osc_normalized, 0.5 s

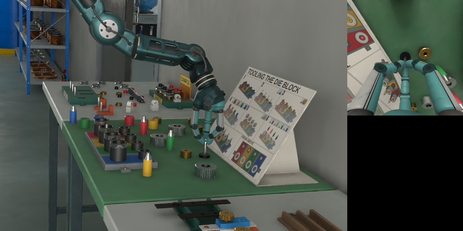R 568 -86 857, 0 0 -100, -59 81 0, 2, tips 0 -9 152, 8 5 152, -8 5 153. Base. Camera -26 -1562 1296, 31 92 -23, 95 -30 6

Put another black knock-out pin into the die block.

[-0.307, -0.051, 0.381, -0.002, -0.026, -0.259, 1.00, 0.000, 0.017, -0.007, -0.017, -0.012, -0.013, 0.020, -0.010, -0.012, 0.000, 0.000, 0.000]
